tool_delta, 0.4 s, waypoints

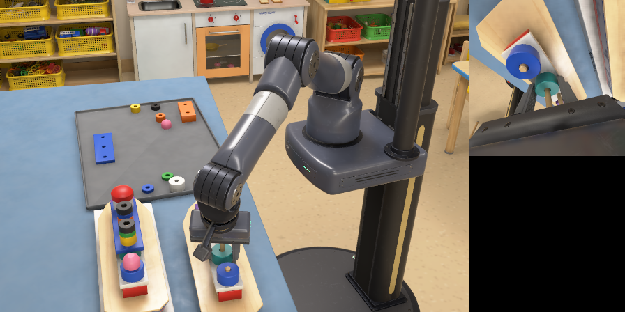R -24 767 909, 2 94 34, -100 0 6, 43. Base. Camera 865, 0 51 86, 100 0 0

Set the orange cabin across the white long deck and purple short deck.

R499500495500500500515 B500500500
